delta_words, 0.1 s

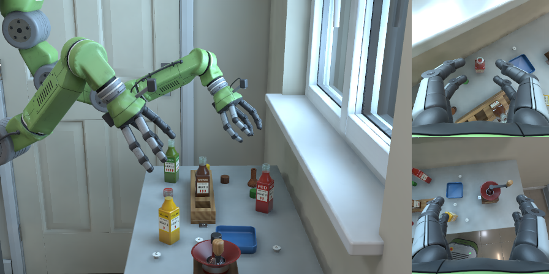R -98 388 1055, 61 79 -4, -6 0 -100, 126, tips 18 -74 147, 18 74 147, -18 74 147, -18 -74 147. L 130 475 1450, 57 75 -34, -51 0 -86, 54, tips 18 35 147, 18 -35 146, -18 -35 147, -18 35 147. Base. Camera 719, 0 32 95, 100 -1 0

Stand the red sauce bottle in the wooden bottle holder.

R down 31 near 1t500500500i500500500m500500500r500500500 L down 31 close 1i500500501m500500500r500500500
